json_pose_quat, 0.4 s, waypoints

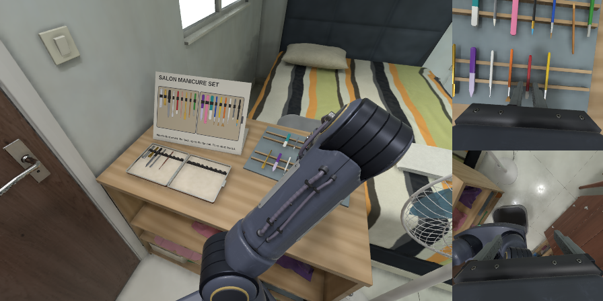R 241 -260 322, 0 0 -100, 0 -100 0, 110. L 487 428 41, 22 19 -96, 65 -76 0, 18. Base. Head 67 44. Camera 3 76 660, 28 66 -70, 92 -39 0
{"right": {"position": [0.241, -0.260, 0.322], "rotation": [0.000, -1.000, 0.000, 0.001], "gripper": 0.110}, "left": {"position": [0.487, 0.428, 0.041], "rotation": [0.053, -0.928, -0.341, -0.139], "gripper": 0.018}, "base": [0.000, 0.000, 0.000], "head": [1.174, 0.773]}

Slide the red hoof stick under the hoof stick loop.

{"left": {"position": [0.487, 0.427, 0.033], "rotation": [0.052, -0.928, -0.341, -0.139]}}
